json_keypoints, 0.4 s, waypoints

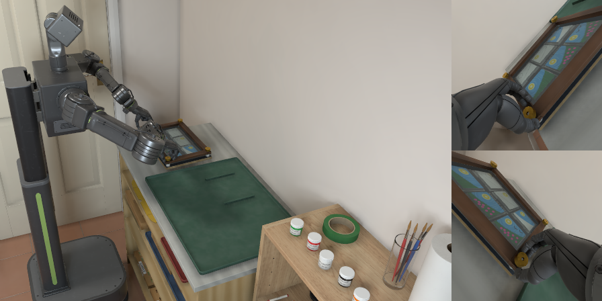R 442 -147 894, 0 0 -100, 98 20 0, 30, tips 13 18 104, 20 61 105, 5 61 105, -9 35 54, -18 33 47. L 426 161 896, 0 0 -100, -99 14 0, 33, tips 13 -17 105, 20 -62 105, 5 -62 105, -8 -34 55, -18 -33 50. Base. Camera -143 -1773 2000, 40 75 -52, 90 -44 6
{"right": {"points": [442.2, -146.5, 1013.7, 417.4, -151.8, 893.8, 466.5, -141.8, 893.6], "thumb": [13.0, 18.3, 104.2], "index": [19.8, 61.0, 105.2], "middle": [5.1, 61.0, 105.3], "ring": [-8.7, 34.8, 54.0], "little": [-18.1, 33.4, 47.4]}, "left": {"points": [426.2, 161.0, 1016.1, 399.9, 164.5, 896.1, 452.5, 157.2, 896.2], "thumb": [12.8, -16.6, 104.6], "index": [19.9, -62.3, 104.9], "middle": [5.3, -62.4, 105.0], "ring": [-8.3, -34.2, 55.4], "little": [-18.1, -33.1, 49.8]}, "base": [0.0, 0.0, 0.000]}

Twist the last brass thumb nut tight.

{"right": {"points": [443.3, -143.3, 1014.2, 418.1, -148.8, 894.2, 468.1, -138.5, 894.1], "thumb": [13.8, 18.7, 103.9], "index": [20.5, 62.1, 105.6], "middle": [5.1, 61.5, 104.5], "ring": [-8.6, 34.1, 55.7], "little": [-18.4, 33.3, 48.8]}, "left": {"points": [426.3, 166.2, 1014.9, 399.2, 169.7, 895.0, 451.9, 162.1, 894.8], "thumb": [12.7, -16.6, 104.6], "index": [19.9, -62.4, 104.9], "middle": [5.1, -61.8, 105.1], "ring": [-8.3, -34.2, 54.9], "little": [-18.0, -32.9, 49.7]}, "base": [0.0, 0.7, 0.000]}
